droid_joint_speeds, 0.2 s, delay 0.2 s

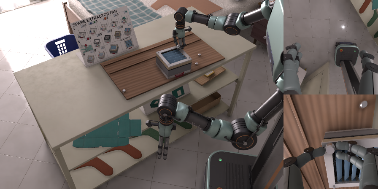R joints 30 30 57 26 -91 -140, 539 -496 118, 0 1 -100, -57 82 0, 21, tips 0 -20 130, 12 18 131, -12 18 130. L joints 21 14 94 15 -115 91, 512 318 193, 0 0 -100, 0 -100 0, 126, tips 0 75 145, 12 -74 147, -12 -74 147. Torso joints 853. Base. Camera 450 1028 1214, 15 -68 -71, -98 -20 -2

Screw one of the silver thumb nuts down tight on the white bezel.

[-0.01, -0.01, 0.02, 0.00, 0.00, -0.19, 0.89, 0.000, -0.025, -0.002, 0.000, -0.005, 0.000, 0.000, -0.005, 0.000, 0.00, 0.00, 0.01, 0.01, 0.00, 0.00, 0.00, 0.000, 0.000, 0.000, 0.000, 0.000, 0.000, 0.000, 0.000, 0.000, 0.000, 0.000, 0.000, 0.00]
